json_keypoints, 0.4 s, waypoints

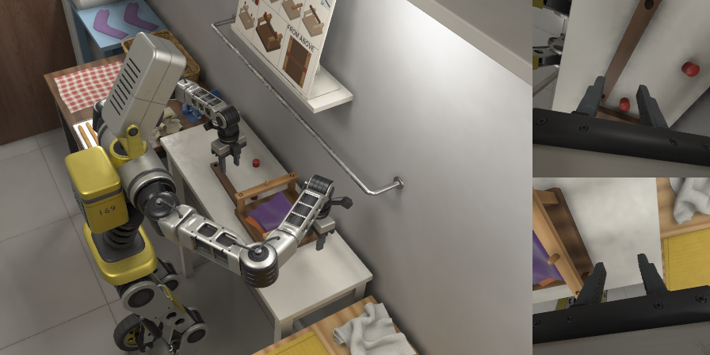R 428 -357 162, 0 0 -100, -2 -100 0, 46. L 382 86 103, 0 0 -100, 98 20 0, 46. Base. Camera -246 -1232 1485, 36 61 -70, 87 -49 1
{"right": {"points": [428.0, -357.6, 281.5, 428.9, -324.1, 161.7, 427.5, -390.1, 161.4]}, "left": {"points": [381.4, 85.7, 223.3, 414.2, 92.7, 103.4, 349.5, 79.6, 103.2]}, "base": [0.0, 0.0, 0.000]}

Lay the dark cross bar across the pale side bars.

{"right": {"points": [428.0, -357.6, 281.6, 429.0, -324.0, 161.7, 427.6, -390.1, 161.4]}, "left": {"points": [372.6, 100.8, 169.1, 406.1, 99.9, 49.2, 340.1, 102.3, 49.0]}}
